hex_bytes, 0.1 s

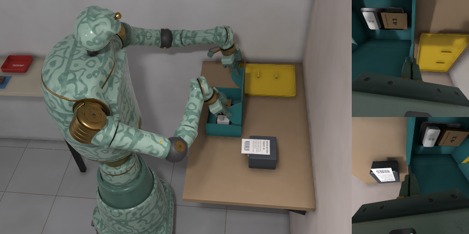R 94 1259 1133, 54 84 6, -12 0 99, 2. L 156 1246 1364, 30 95 -12, 38 0 92, 2. Base. Camera 1424, -8 74 67, 99 10 0

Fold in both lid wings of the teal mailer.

8108348088857D78BFFFF8147DE7FD7AC7D872AFFF800800800
